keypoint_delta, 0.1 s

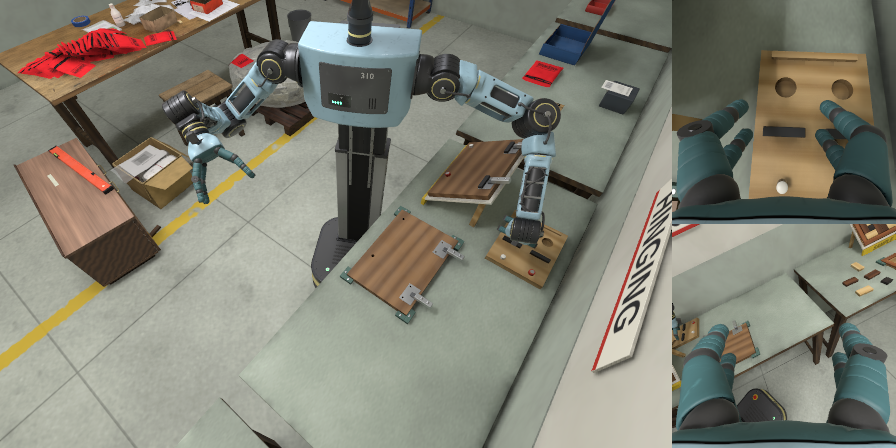R -291 652 592, 49 51 -70, -87 22 -45, 112, tips 19 -66 131, 19 66 131, -19 66 131, -19 -66 131. L 582 989 664, 37 78 51, 80 0 -60, 74, tips 18 45 131, 19 -45 131, -19 -45 131, -19 45 131. Base. Camera 1067, -2 81 58, 100 3 0

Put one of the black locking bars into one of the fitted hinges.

R500500500 L504511504507498494503498503i500500500m500499499r500500500 B500500500
